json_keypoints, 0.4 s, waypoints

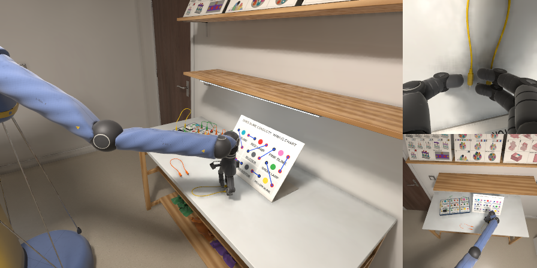R 893 -669 21, 0 0 -100, 43 90 0, 21, tips 0 -22 159, 15 21 160, -15 21 160. Base. Camera 328 -1269 691, 51 75 -42, 83 -56 1
{"arm": {"points": [892.7, -668.7, 140.6, 884.2, -687.7, 20.6, 901.8, -650.8, 20.5], "thumb": [0.0, -22.5, 158.5], "index": [15.2, 20.9, 160.0], "middle": [-15.2, 20.8, 160.3]}, "base": [0.0, 0.0, 0.000]}

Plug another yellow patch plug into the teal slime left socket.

{"arm": {"points": [889.7, -676.3, 130.5, 881.3, -695.3, 10.6, 899.0, -658.2, 10.5], "thumb": [0.0, -22.8, 158.8], "index": [15.2, 21.5, 159.8], "middle": [-15.2, 20.9, 160.3]}, "base": [-0.1, -0.1, 0.000]}
